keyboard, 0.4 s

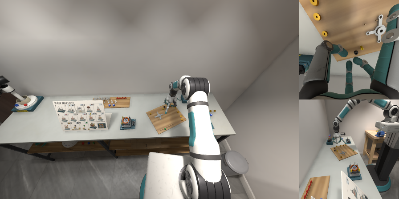R 206 848 648, 0 100 0, -70 0 71, 22, tips 0 -19 133, 113 -36 129, 11 16 133, -11 15 133, -112 -37 129. Base. Camera 1808, 0 76 65, 100 0 0

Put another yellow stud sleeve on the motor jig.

> d68 f42 w29 e1
